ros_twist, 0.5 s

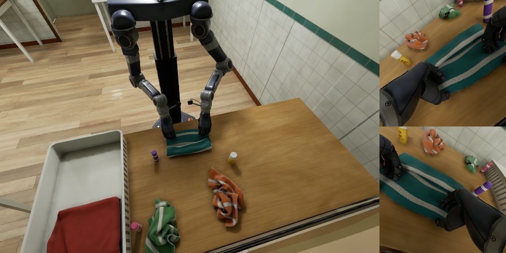R 452 -72 819, 2 17 -98, 100 -9 0, 30, tips 15 24 125, 21 69 126, 4 69 125, -13 70 121, -27 72 109. L 474 99 819, -3 -17 -98, -98 19 0, 30, tips 15 -24 125, 21 -69 125, 4 -69 125, -12 -69 121, -28 -71 109. Base. Camera 1078 -125 1733, -58 15 -80, 26 96 -1

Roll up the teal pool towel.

right_twist: {linear: {x: -0.001, y: 0.000, z: -0.005}, angular: {x: 0.00, y: 0.00, z: 0.00}}
right_gripper: {position: 0.029}
right_thumb: {thumb_x: 0.000, thumb_y: 0.003, thumb_z: 0.000}
right_index: {index_x: 0.000, index_y: 0.000, index_z: 0.000}
right_middle: {middle_x: 0.000, middle_y: 0.000, middle_z: 0.000}
right_ring: {ring_x: 0.000, ring_y: 0.000, ring_z: 0.000}
right_little: {little_x: 0.000, little_y: 0.000, little_z: 0.000}
left_twist: {linear: {x: 0.000, y: -0.001, z: -0.008}, angular: {x: 0.00, y: 0.00, z: 0.00}}
left_gripper: {position: 0.030}
left_thumb: {thumb_x: 0.000, thumb_y: 0.000, thumb_z: 0.000}
left_index: {index_x: 0.000, index_y: 0.000, index_z: 0.000}
left_middle: {middle_x: -0.002, middle_y: -0.002, middle_z: 0.002}
left_ring: {ring_x: -0.001, ring_y: -0.002, ring_z: 0.002}
left_little: {little_x: 0.000, little_y: 0.000, little_z: 0.000}
cmd_vel: {linear: {x: 0.000, y: 0.000}, angular: {z: 0.000}}
